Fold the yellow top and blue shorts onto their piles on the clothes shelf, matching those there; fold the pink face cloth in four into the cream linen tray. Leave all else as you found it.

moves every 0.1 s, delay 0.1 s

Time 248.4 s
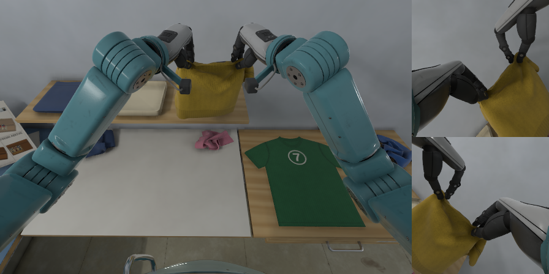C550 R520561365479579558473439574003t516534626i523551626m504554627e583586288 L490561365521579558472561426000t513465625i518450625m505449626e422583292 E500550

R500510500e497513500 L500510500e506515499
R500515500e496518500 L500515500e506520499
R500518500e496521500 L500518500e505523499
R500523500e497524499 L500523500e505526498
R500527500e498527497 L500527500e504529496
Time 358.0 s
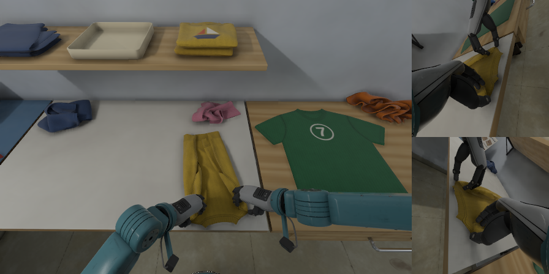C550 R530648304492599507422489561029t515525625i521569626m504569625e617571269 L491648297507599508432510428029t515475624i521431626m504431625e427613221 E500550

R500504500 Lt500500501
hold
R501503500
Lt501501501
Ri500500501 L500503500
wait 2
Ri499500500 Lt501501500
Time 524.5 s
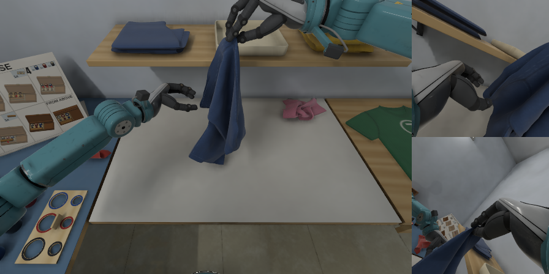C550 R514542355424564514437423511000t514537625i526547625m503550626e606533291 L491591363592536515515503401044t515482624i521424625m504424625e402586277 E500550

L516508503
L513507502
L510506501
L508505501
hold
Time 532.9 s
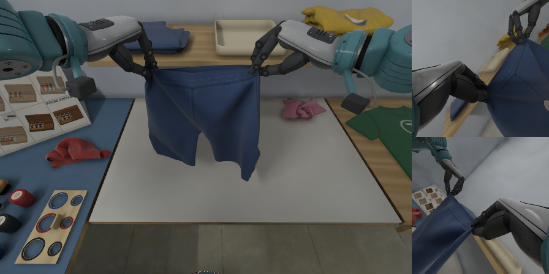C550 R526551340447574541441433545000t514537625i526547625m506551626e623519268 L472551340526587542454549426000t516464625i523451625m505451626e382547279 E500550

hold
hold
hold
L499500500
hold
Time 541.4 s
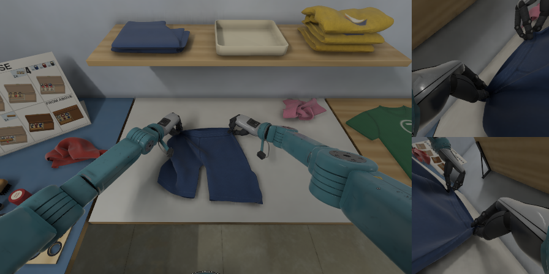C550 R526645382457581539440442554000t513537625i526546624m503551626e564582294 L472645383519588543464547419000t516463625i523450626m506451626e424595280 E500550

hold
R502500499t504519493i494492496m501493496e512500498 L499499501t501480492i497513494m499505496
R504498498501500500500t503507497i496501499m501503498e520500497 L499498502t500493497i498500499m499495499
R506497497t503492499i498515501m501512498e523499497 L499496503t500507499i500486501m499488499
R508497497500499500500t504486500i499520501m501512498e522499497 L498494503499502500500t500513499i499483500m500484500
R511497496t503484501i498521500m500515500e522499497 L497491503498503501500t499515500i499482499m500484500
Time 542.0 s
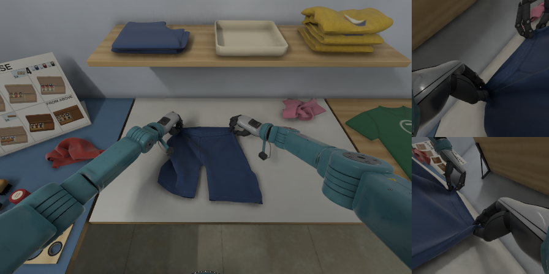C550 R528645381457581540440441554007t514535624i523555625m504559625e570582293 L472644384519588543464547419008t516465624i522442626m504443625e424594281 E500550

R513496495500498500500t501492501i498511500m500509501e521498497 L497489503498504501500t499509501i499491499
R514496494i499503499m500504500 L497488502498505501500t500503500i500498499m500496500
R513496494500498500500i500499500 L495489502498506501500
R508495494500498500500 L495491502498506502500t500499500i500501500
R503494494500498500500 L495494501498506502500
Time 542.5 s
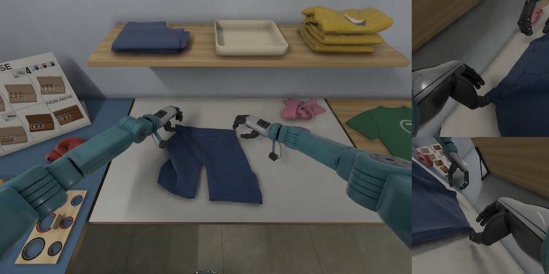C550 R535643378456581538438442552031t515524625i521570625m504570625e581581291 L470638385520590538456543421031t515476624i521430625m504431625e418586286 E500550

R500494494 L496495499499506503500
R500494494499499500500 L495495499500506503500
R500494494499499499500 L495496499500506504500
R500494494499498499500 L495496500500506504500
R500494494 L496496499500506503500
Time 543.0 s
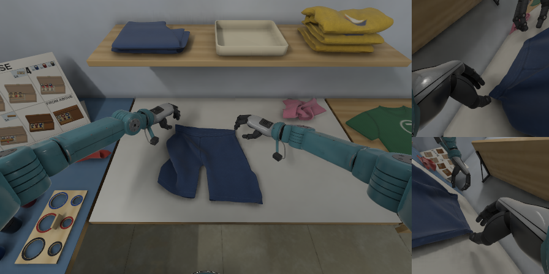C550 R535640376456582537437442552031t515524625i521570625m504570625e589578289 L468636385519591536446540426030t515476624i521431625m504431625e413577291 E500550

R500494493 L496496499500506503500
R500494493499499499500 L496497498500506504500
R500494494499498499500 L496497498500506504500
R500494495 L496497498500506503500
R499494494 L496498498500506503500
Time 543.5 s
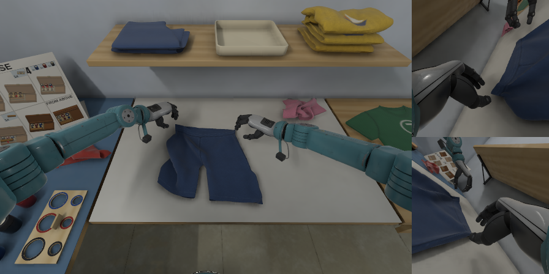C550 R535637372456583535434444551031t515524625i521570625m504570625e595576288 L465634384516593534435536433030t515476624i521431625m504431625e412575291 E500550

R499494494499499499500 L497498497500506503500
R500494494499498499500 L497498497500507504500
R499494494 L496498496500506504500
R499494494500499499500 L496498496500506503500
R499493495499499499500 L497498496500506503500
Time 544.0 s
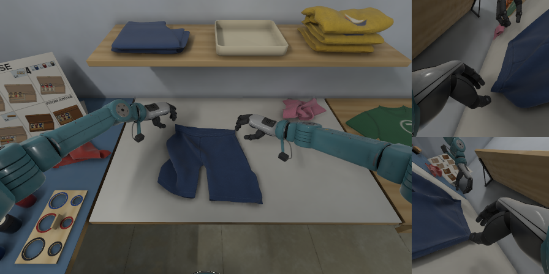C550 R535634369456584533433445550031t515524625i521570625m504570625e599573287 L463633382514594532426532441030t515476624i521431625m504431625e411575291 E500550

R500493495 L497500496500505503500
R499495496499499500500 L497500495500505503500
R499496496500498500500 L497499495500504503500
R499496497 L498500496500504503500
R499496497 L499500497500503502500
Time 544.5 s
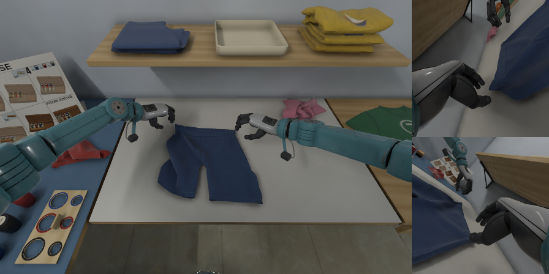C550 R534631366456584531431446549031t515524625i521570625m504570625e602570286 L461633380512594531420528448030t515476624i521431625m504431625e409574291 E500550

R500497498499500499500 L500500497500503501500
R500498498 L499500497500502501500
hold
hold
hold
B503496500
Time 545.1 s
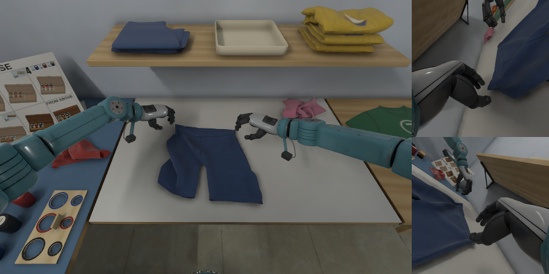C550 R534629365457585531431447549031t515524625i521570625m504570625e603568286 L461633378511594531417526451030t515476624i521431625m504431625e408574290 E500550

B510487500
B520475501
B526466501
B528464501
B523469501
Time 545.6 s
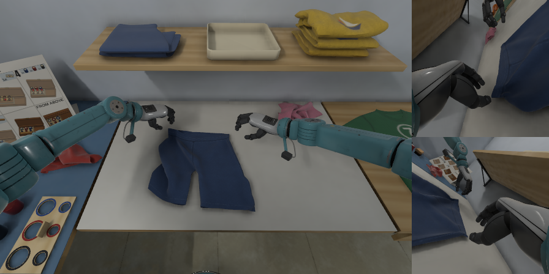C550 R534629365457585531431447549031t515524625i521570625m504570625e603568286 L461633378511594531417526451030t515476624i521431625m504431625e409574290 E500550

B514481501
hold
hold
hold
hold
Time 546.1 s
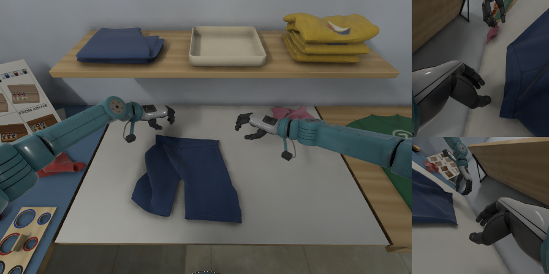C550 R534629365457585531431447549031t515524625i521570625m504570625e603568286 L461633379511594531417526451030t515476624i521431625m504431625e409574291 E500550

hold
hold
hold
R496498497500499499500
R491497494500498499500 L500500500
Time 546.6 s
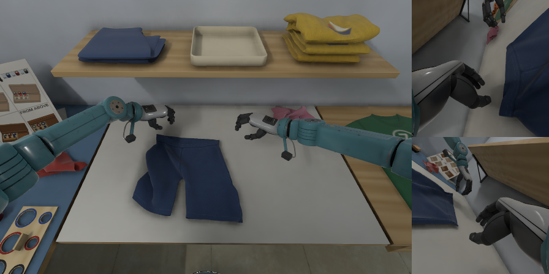C550 R534629365457585531431447549031t515524625i521570625m504570625e603568286 L461633378511594531417526451030t515476624i521431625m504431625e409574290 E500550

R485496491499496499500 L499500499500501500500
R482495489499495498500 L498500499500502501500
R478493487499494497500 L498500499
R475494484498493497500 L498500499500502500500
R470494482498492497500 L498501498500502500500
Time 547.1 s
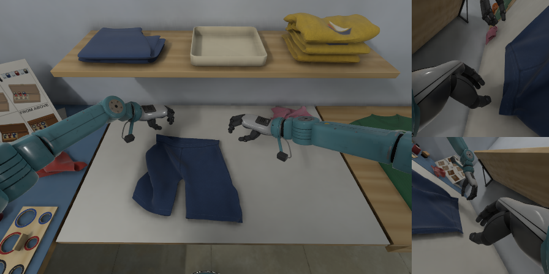C550 R526627360458587527426450544031t516524625i521569625m504570625e603564288 L460633378511595531416525452030t515476624i521431625m504431625e408574290 E500550

R467494480498491497500 L497501499500502501500
R465495479498491496500 L497500499500502501500
R464496479498491496500 L497500498500503501500
R463497479498491496500 L497501498
R463498479498490496500 L497502498500502501500
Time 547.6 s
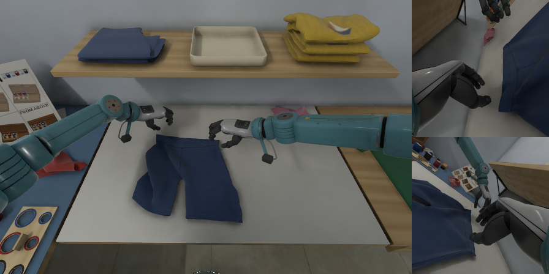C550 R509625350460590517417456534031t515524625i521569625m504570625e596557295 L459633377511595530414524456030t515476624i521431625m504431625e408574290 E500550

R464498479498490496500 L497502498500502501500
R464498479498490496500 L496501498500503501500
R463499480499490495500 L496501498500503501500
R463500480499490495500 L496501498500503501500
R462501480499489494500 L496502498500503501500
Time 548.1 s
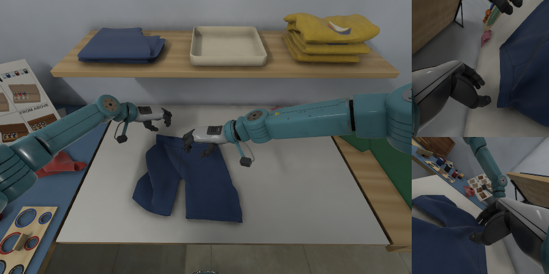C550 R490624338465593508409464519031t516524625i521569625m504570625e582550303 L457634376511595530411523460030t515476624i521431625m504431625e408575290 E500550

R462502479500488493500 L495501498500504501500
R461505479500488493500 L495502497500505502500
R460507479500488493500 L495502498500504502500
R460509479500488493500 L495502498501504502500
R462511480501488493500e452505495 L495502498501504502500
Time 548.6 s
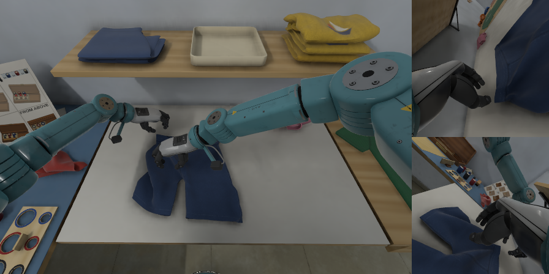C550 R470626327476597501403476499031t516524625i521569625m504570625e558544306 L455635375511595529408521466030t515476624i521431625m504431625e408575290 E500550

R464513481501488493500e456514492 L495503497500505502500
R466514484500488493500e457518488 L497503497500505502500
R471514488500490493500e461519486 L498504497500505502500
R475515490501492494500e466521484 L499505497500505502500
R480515493501494496500e472523483 L501505497500505502500
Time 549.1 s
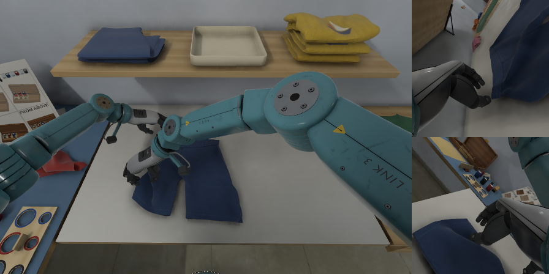C550 R452633318489599497403488478031t516524625i521569625m504570625e535550301 L453636374510595529405518475030t515476624i521431625m504431625e409575290 E500550

R483515494501494498500e477526482 L502506496500505502500
R484511493501494499500e484531483 L501506496499504502500
R490511497501497498500e491534483 L500505497499503501500
R499510502e497523489 L500503499500502501500
R503506503501501498500e500509495
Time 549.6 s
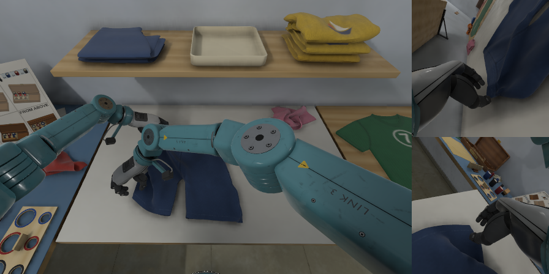C550 R444640315494600497405493468031t516524625i521569625m504570625e524565292 L453639372509596528403515482030t515476624i521431625m504431625e411575291 E500550

Re501501499 L500500500
hold
hold
hold
hold
R499500499
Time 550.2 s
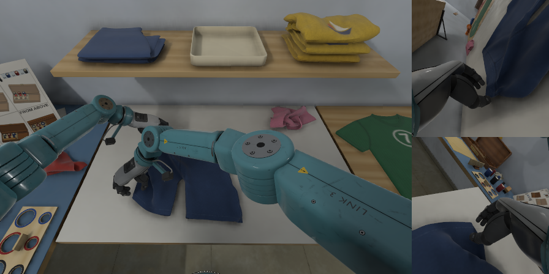C550 R445641315495600498405495469031t516524625i521569625m504570625e524567291 L453639372509596528402514483030t515476624i521431625m504431625e411575291 E500550

hold
hold
hold
R499501500500501501500 L500502500
R499503500500502501500 L500504500
R500505500500503501500 L500506500
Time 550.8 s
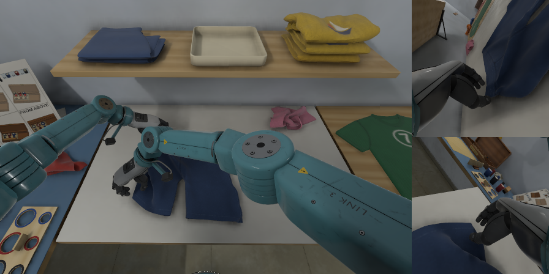C550 R444641315495600498405494470031t516524625i521569625m504570625e524567291 L453640372509596528402514483030t515476624i521431625m504431625e411575291 E500550

R500507499501504501500e506507500 L500508500
R500507500501505501500e508508500 L500509500
R500507500500505501500e506508499 L500509500
R499507500500505501500e504507499 L500509500
R499507500501505501500e504506499 L500508500
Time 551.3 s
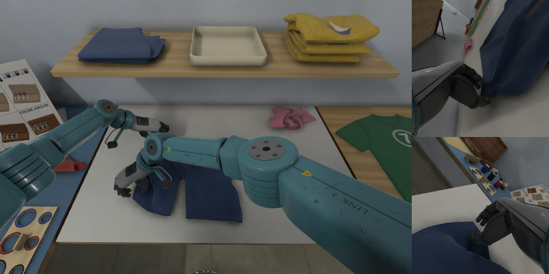C550 R444645315493600499403493478031t516524625i521569625m504570625e526571291 L453644372509596528402514483030t515476624i521431625m504431625e414577292 E500550

R500506500501504500500e503505499 L500507500
R500504500500503500500e502505499 L500505500
Re501503500
R500501500
hold
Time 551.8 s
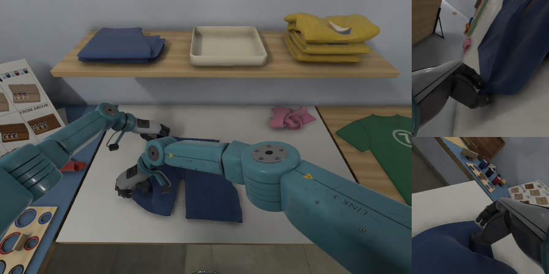C550 R444647315493600500402493483031t516524625i521569625m504570625e528573290 L453647372509596528402514483030t515476624i521431625m504431625e417577292 E500550

hold
R500501500t499501499
hold
R500502500 L500502501
R500503500 L500503501
R499504500 L501504501
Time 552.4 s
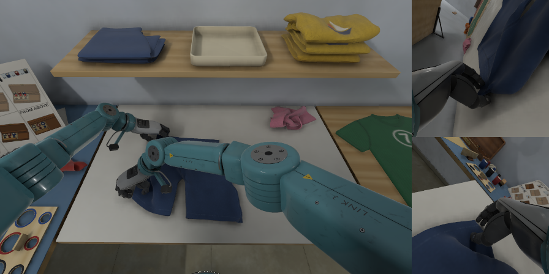C550 R444648315493600500402493483030t515525624i521569625m504570625e528573290 L453647372509596528403514483030t515476624i521431625m504431625e417577292 E500550

R499505500 L501504501
R500505500t500500501 L501505501
L500506501
R501504501t501500501
L500505500
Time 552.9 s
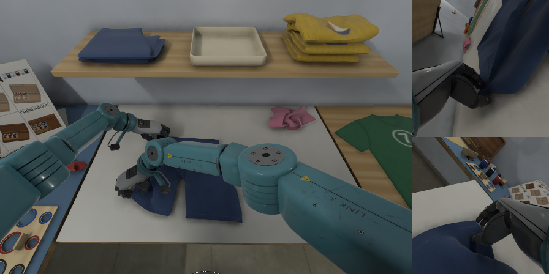C550 R443648316493600501402493483030t514525624i521569625m504570625e526573290 L453648373509596528402514483030t515475624i521431625m504431625e420577294 E500550

R501504501
L500504499
Rt502499500
hold
R501503500 Lt501501500
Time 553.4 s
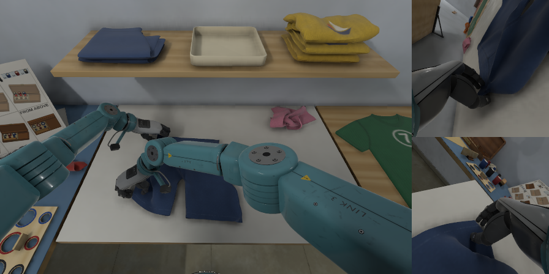C550 R443648315493600501402493483030t515525624i521569625m504570625e526573290 L453648373509596528402514483029t515475624i521431625m504431625e420577294 E500550

Rt501499501
Lt501502500
L500504499t501502501
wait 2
Rt501505500i500495500m500496500 Lt501496500i500504500m500504500
Rt500506500
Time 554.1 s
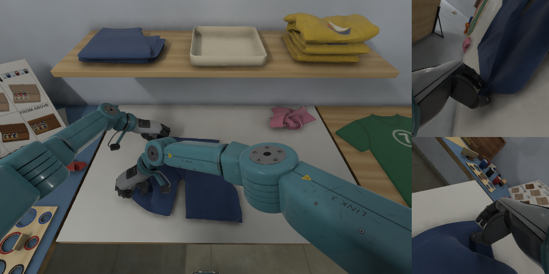C550 R443647315493600501402493483029t515525625i521569625m504570625e527573290 L453648373509596528402514483029t515475624i521431625m504431625e420577294 E500550

R501504500i500495500m500496501 Lt500495500i500504500m500504500
Rt500505500i500495500m500496501 Li500504500m500504500
Rt500505500i500495500m500495500 Lt501496500i500504500m500504500
Rt501505500i500495500m500494500 Lt501496500i500505500m500504500
Rt501505500i500495500m500494500 L501504499t501496500i500505500m500504500
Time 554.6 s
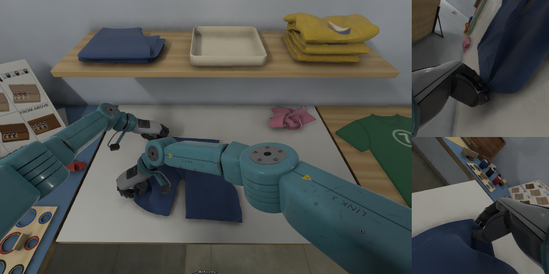C550 R444648315493600501402493483014t514533625i521561625m504562626e527573290 L453648373509595528402514483018t514470624i521437625m504438625e420577294 E500550

Rt501505500i500494500m500494500 L501505499t501496500i500505500m500504500
R500504500t500505500i500494500m500494500 Lt501496500i500505500m500504500
Rt500505500i500494500m500494500 L500504499t502496500i500506500m500504500
Rt501506499i500493499m500494499 Lt502495500i500506499m500504500
R501504501t501501500i500493499m500493499 Lt501495500i500507499m500504500
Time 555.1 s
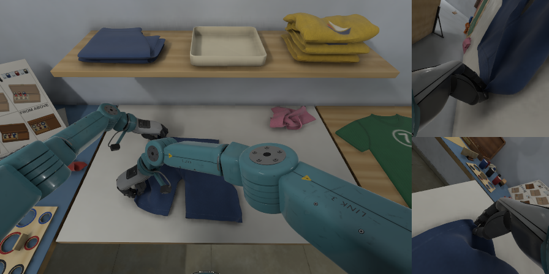C550 R443648315493600500402493483001t514538625i521554626m504554627e527573290 L453648373509595528403514483007t514465624i521443626m504444625e420577294 E500550

R502504501t501503499m500495499 L499505499t501495500i500507499m500505500
Rt501511496i499492497m500495497 Lt501494500i500507499m500505500
Rt502520494i498489496m501493496 Lt501493500i500502499m500506500
R503505501t503526491i498486494m501491495 L499506499t501498499i500501499m500506499
Lt502489497i499509497m500504498
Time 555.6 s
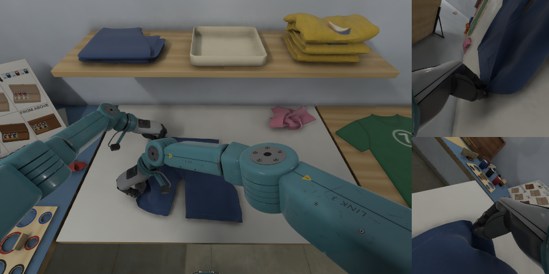C550 R443648315492600500402493483000t514537625i520551626m504553626e527574290 L453648373509595528403515483000t514462626i521447626m504448627e421577294 E500550

Lt503481493i499514495m500507496
R502505502i500484493 L499505499t503474490i498517493m501508495
L499505499
hold
Li494512495
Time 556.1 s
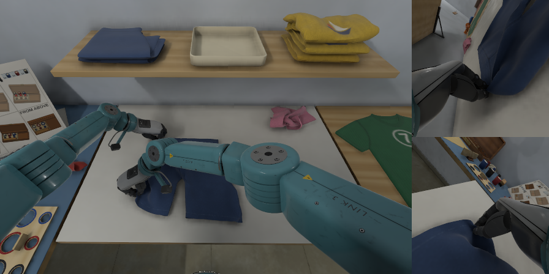C550 R444648315492600500402492483000t514539625i518552626m504553627e527574290 L453648373509595528403515483000t515462625i526453625m505450626e421577294 E500550

hold
R502504502 L498506499
hold
hold
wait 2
R501500501 L499501500
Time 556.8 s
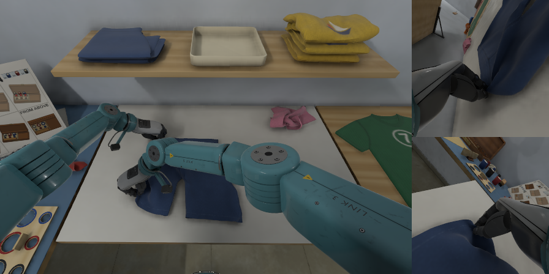C550 R444648315492600500402492483000t514539625i518552626m504553627e527574291 L453648373509595528403515483000t514462625i524452625m505450626e421577294 E500550

R501494500 L499495499
R499488498e510497506 L499488499i495513494
R498482495e511497506 L500482498t503481494i496509496m500506497
R498481492500501500500e511496507 L501481498t502486496i496506498m499504498
R497482491499502500500e509495506 L501484499
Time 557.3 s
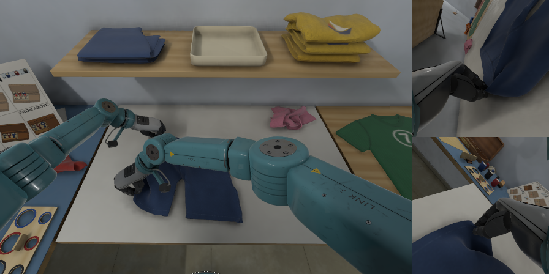C550 R444642314493600500402493483000t513539625i518552626m504553627e531572293 L453642372509596528402514483000t513462625i523451625m505449626e415576292 E500550

R496484488e507498504 L502486500499500500500
R495485487499501500500e506499503 L502487500m501505498
R496488487499501500500e504500502 L503490499i499509497
R496492490499501500500e503501501 L502494499
R498495494e501501500 L501497500
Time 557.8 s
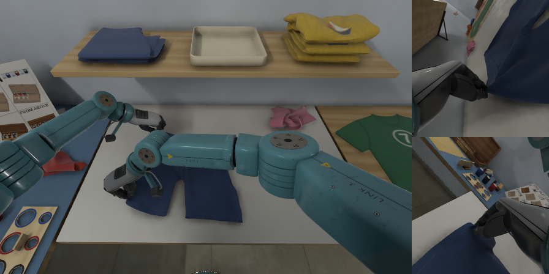C550 R442635308493600499401493486000t513539625i518552626m504553627e535571295 L454636372509596527402514483000t513462625i521450626m504449626e410574291 E500550

Re500501500 L500499500
hold
hold
hold
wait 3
R501497499500501500500 L502499500
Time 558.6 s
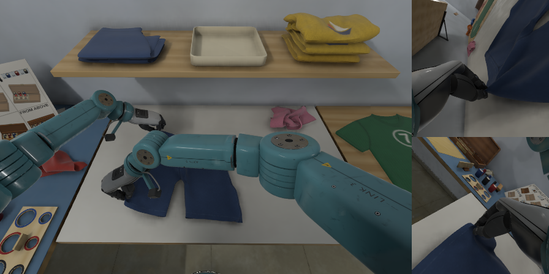C550 R441634307493600499401493486000t513539625i518552626m504553627e535571295 L454635372509596527402514483000t513462625i521450625m504449626e410574291 E500550

R502493497e505501502 L504497500500501501500
R503489496e507502501 L505494499
R504487495500501500500e508500503 L506494499
R505485495e510495506 L507493499501500501500
R507483495500502499500e511494507 L508492499
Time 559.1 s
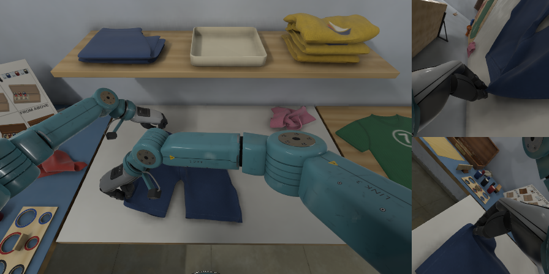C550 R442630305493600499401493487000t513539625i518552626m504553627e538571296 L456634372508596527402513484000t513462625i521450625m504449626e409573292 E500550

R508481494e513497505 L510491499
R510481493500502500500e515501503 L511491499500501501500
R512482493500502500500e517500504 L512491500501501502500
R515482493500502500500e518503502 L514491500
R517483494499503501500e519522492 L515493499501501502500
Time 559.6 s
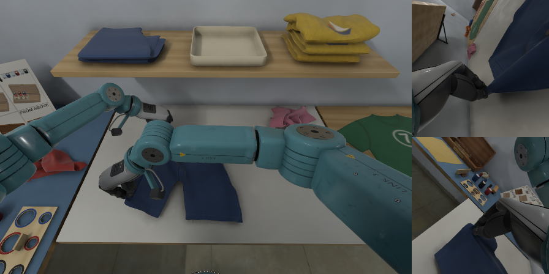C550 R447620302493600500401493491000t513539625i518552626m504553627e545570299 L461629371506596528402511485000t513462625i521450625m504449626e408571292 E500550

R521484495499504501500e519537483 L516492499501501503500t503485495
R525486496499505501500e519539479 L517493499502501503500t503483494i499510496m501506497
R527486497500505502500e519533479 L517494500502502503500t503481493i498511495
R529487497500505502500e519528480 L518494500502502503500t504479492i498512495m500507496
R532489497500505501500e520524481 L518495499501501503500t504477492i498513495m500508496
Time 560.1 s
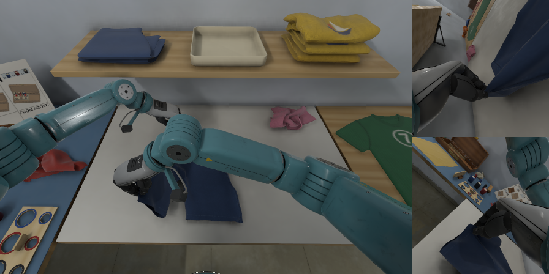C550 R460611300490599500401490499000t513539625i518552626m504553626e556585291 L470625370502595531401506487000t513462625i521451625m504449626e410568294 E500550

R532491497500504501500e520520482 L518496499501501503500t504475491i498515494
R532492497499504501500e520517482 L517496500502502503500m501508496
R531495497499504501500e521515483 L517498500502502503500t503475490
R530497497500505502500e522513483 L518498500502501503500
R530501497500505502500e523512482 L519500500502501503500
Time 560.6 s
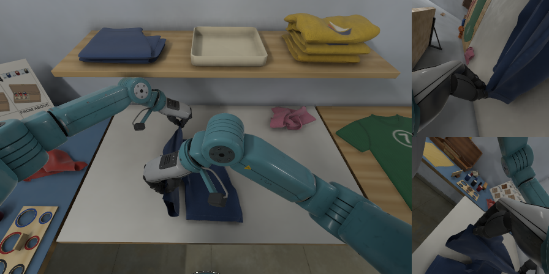C550 R477607299487599502401487508000t513539625i518552626m504553626e567595282 L479623370497594533401501490000t513462625i523451625m503450626e415566297 E500550

R530504497499505502500e521513478 L518502500501501503500
R529508497499505501500e517517471 L517504500501501504500
R529511497500505501500e513520464 L516506500501501504500
R529514497500505502500e511520460 L516508500501500504500
R529517497500505502500e515515462 L517509500501500503500
